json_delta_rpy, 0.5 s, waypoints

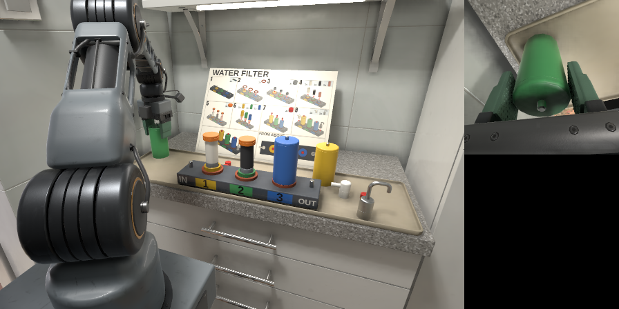R 544 258 87, 0 0 -100, -17 -99 0, 59. Camera -133 -261 364, 85 33 -40, 36 -93 -2

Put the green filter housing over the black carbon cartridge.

{"arm": {"position": {"x": -0.2, "y": -0.8, "z": 1.7}, "grip": 0.55}}
